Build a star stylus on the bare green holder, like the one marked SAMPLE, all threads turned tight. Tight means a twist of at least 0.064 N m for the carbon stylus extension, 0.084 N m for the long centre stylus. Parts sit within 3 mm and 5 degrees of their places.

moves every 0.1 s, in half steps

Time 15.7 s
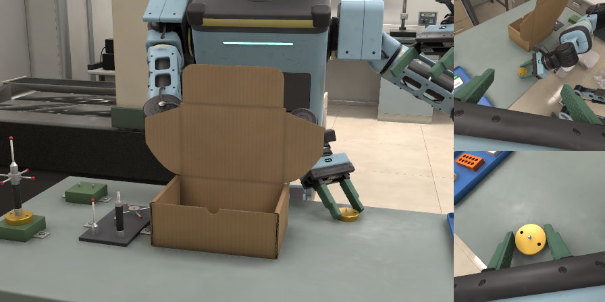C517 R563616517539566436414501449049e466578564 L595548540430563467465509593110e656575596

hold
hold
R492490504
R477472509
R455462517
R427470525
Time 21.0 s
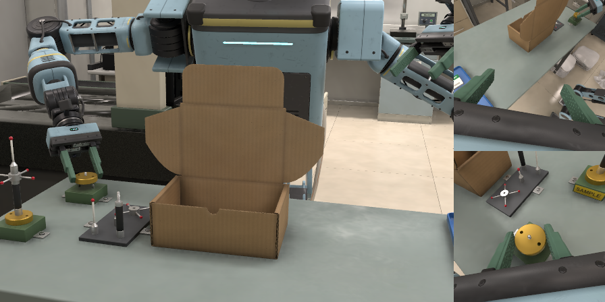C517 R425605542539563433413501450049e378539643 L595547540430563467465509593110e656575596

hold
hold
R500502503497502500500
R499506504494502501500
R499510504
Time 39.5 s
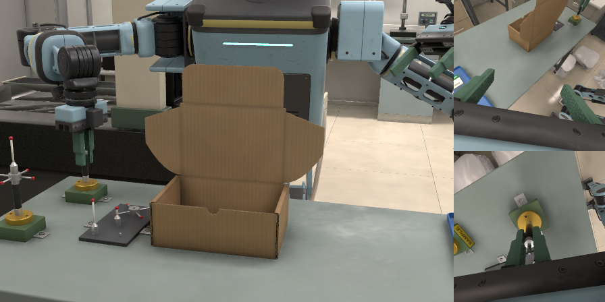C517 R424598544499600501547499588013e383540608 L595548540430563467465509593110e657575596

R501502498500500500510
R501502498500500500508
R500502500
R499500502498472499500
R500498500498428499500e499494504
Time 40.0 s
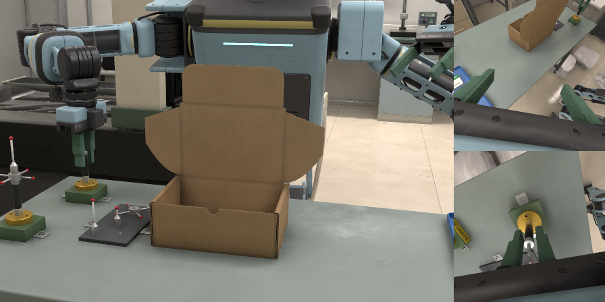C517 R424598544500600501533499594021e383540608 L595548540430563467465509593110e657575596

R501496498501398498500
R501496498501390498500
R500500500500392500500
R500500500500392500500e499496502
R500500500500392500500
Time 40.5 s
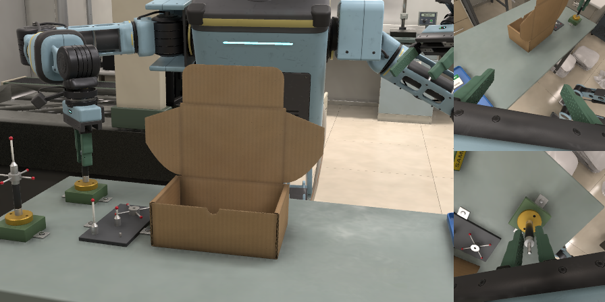C517 R424598544501600501437499578021e383540608 L595548540430563467465509593110e656575596

R500500500500390500500
R500500500500392500500
R500500500500392500500e499494502
R500500500500390500500
R500500500500390500500
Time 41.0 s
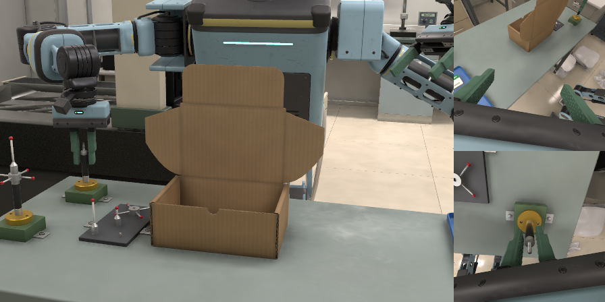C517 R424598544501600501401501486021e383539608 L595548540430563467465509593110e656575596

R500500500500392500500
R500500500500392500500
R500500500500390500500e499492502
R500500500500390500500
R500500500500392500500
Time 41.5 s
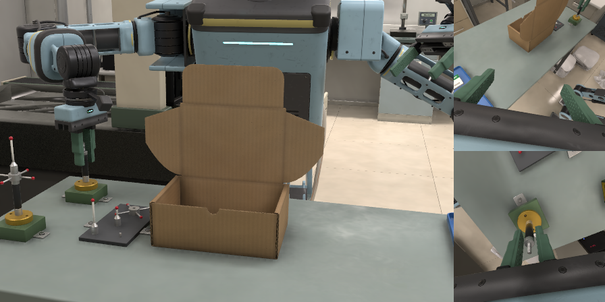C517 R424598544501600501461501408021e383538608 L595548540430563467465509593110e656575596

R500500500500392500500
R500500500500390500500
R500500500500392500500
R500500500500392500500e499494502
R500500500500390500500
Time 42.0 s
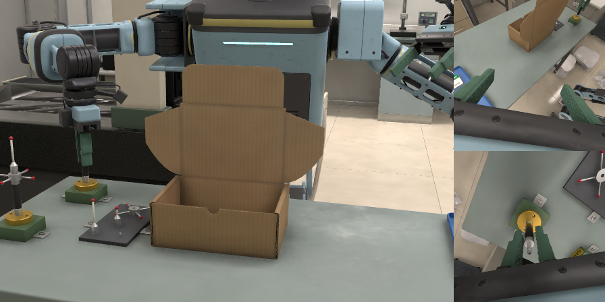C517 R424598544501600501558500419021e383539608 L595548540430563467465509593110e656575596

R500500500499392502500
R500500500500392500500
R500500500500392500500
R500500500500392500500e500494500
R500500500500420500500
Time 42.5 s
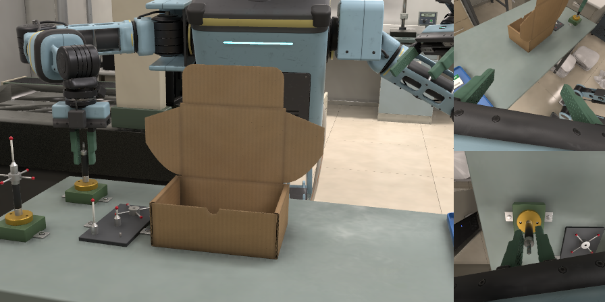C517 R424598544501600501600499505021e383539608 L595547540430563467465509593110e656575596

R500500500500464500500
R500502500
hold
R500500500499500502479
hold
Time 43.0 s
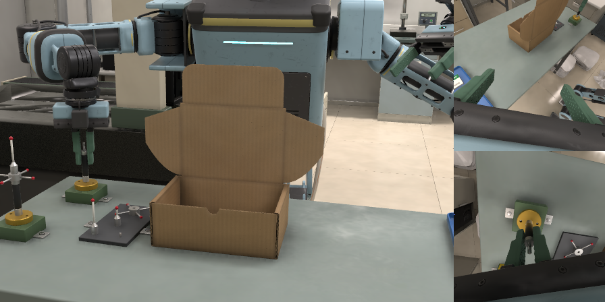C517 R424598544501600501599499514013e383538608 L595548540430563467465509593110e656575596

hold
hold
hold
R500500500501532498500
R500500500501580498500
R500500500498608499500
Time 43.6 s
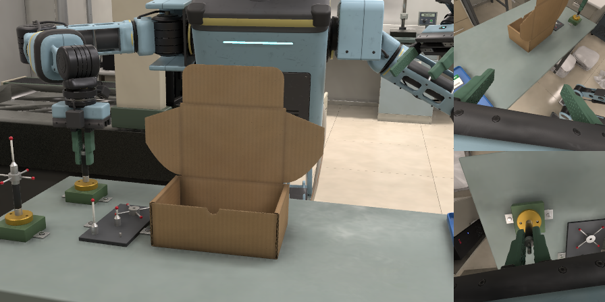C517 R424598544501600501597499475013e383539608 L595548540430563467465509593110e656575596

R500500500498616499500
R501500498500616497500e499496502
R501502498500614497500
R501502498498612499500
R501502498497612497500
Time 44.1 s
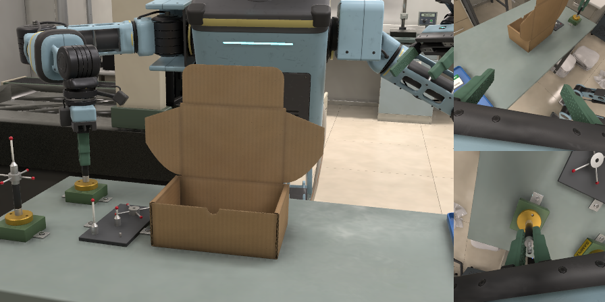C517 R424598544500600500524500403013e383539608 L595548540430563467465509593110e656575596

R500502497497612497500
R500502497497612497500e498498506
R500502497497614497500
R500502497496614499500
R500502497496612499500
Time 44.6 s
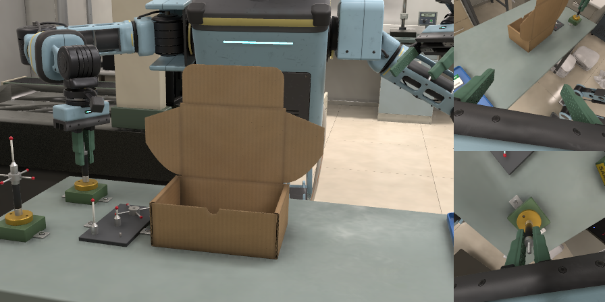C517 R424598544500600500427500432013e383539609 L595548540430563467465509593110e656575596

R500502497496612499500e499498502
R500502497496612499500
R498502499497612500500
R498502499498612499500
R498502499498612499500e500500500
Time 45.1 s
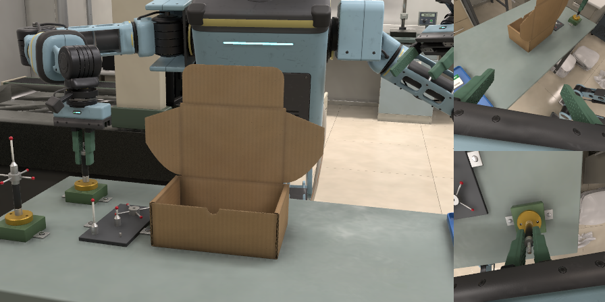C517 R424598544500600500405500530013e383540608 L595548540430563467465509593110e656575596

R498502499497614500500
R500502500497614500500
R500502500498616499500e500498500
R500502500500618497500
R500502500500620497500
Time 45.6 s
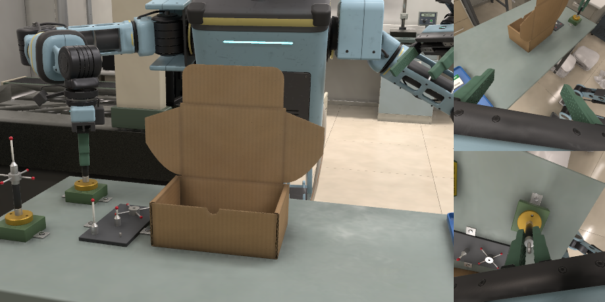C517 R424598544499600501483499599013e383540608 L595548540430563467465509593110e656575596

R500502500498618499500
R501502498498612499500e501498496
R501502498498574499500
R500502500498528499500
hold
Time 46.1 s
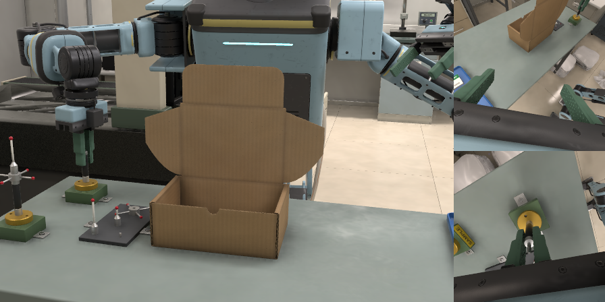C517 R424598544499600501547499588013e383540608 L595547540430563467465509593110e657575596

hold
R501502498500500500510
R501502498500500500508
hold
hold
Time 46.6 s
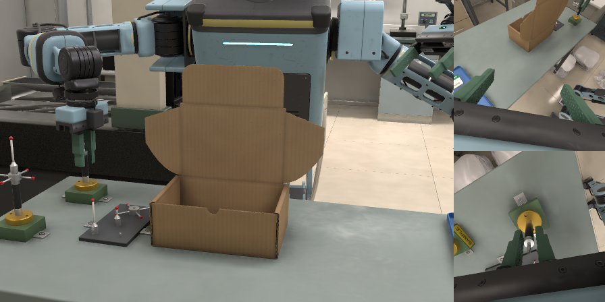C517 R424598544499600501548499588021e383540607 L595548540430563467465509593110e657575596

R499500502500494500500
R500500500500458500500
R500498500501416498500
R500498500501396498500
R500498500500392497500
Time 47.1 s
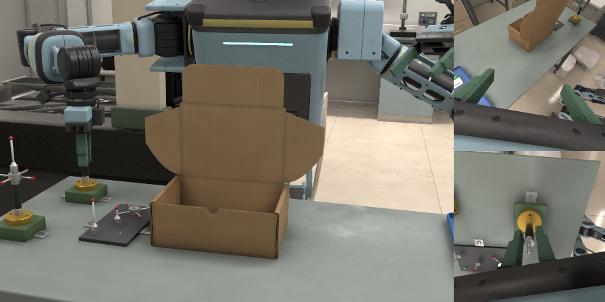C517 R424598544500600501488499599021e383540608 L595548540430563467465509593110e657575596

R500500500501392498500e500496500
R500500500500390500500
R501500498500390500500
R500500500500390500500
R500500500500392500500e499494502
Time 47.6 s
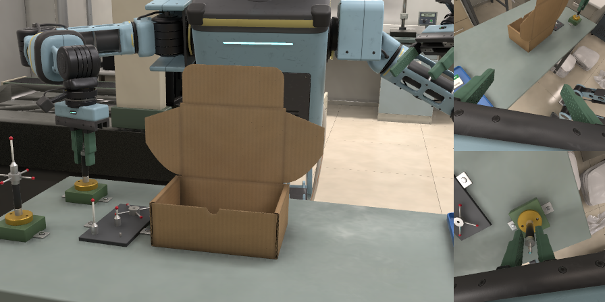C517 R424598544501600501408500540021e383540608 L595548540430563467465509593110e656575596

R500500500500392500500
R500500500500392500500
R500500500500390500500
R500500500500390500500
R500500500500390500500e499494502
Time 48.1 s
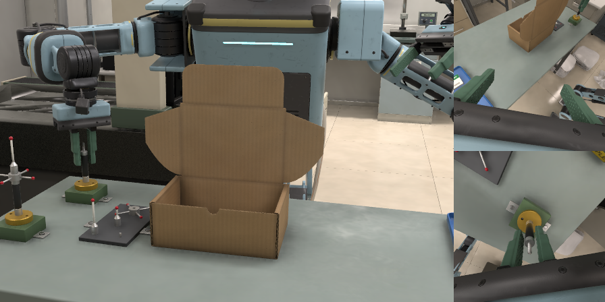C517 R424598544501600501418501442021e383540608 L595548540430563467465509593110e656575596

R500500500500392500500
R500498500500392500500
R500500500500392500500
R500500500500390500500
R500500500500390500500e500494500
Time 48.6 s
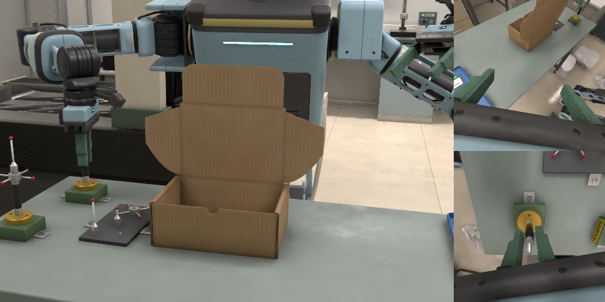C517 R424598544501600501507501400021e383540608 L595548540430563467465509593110e656575596

R500500500500392500500
R500500500500392500500
R500502500500392500500
R500500500500390500500
R500500500500390500500e500496500
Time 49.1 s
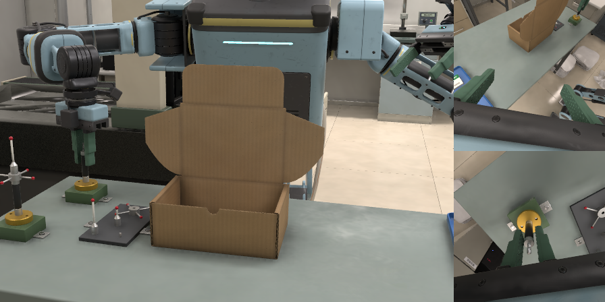C517 R424598544501600501589500455021e383540608 L595548540430563467465509593110e656575596

R500500500500390500500
R498500499500396500500
R500500500502434501500
R500500500499474502500
hold
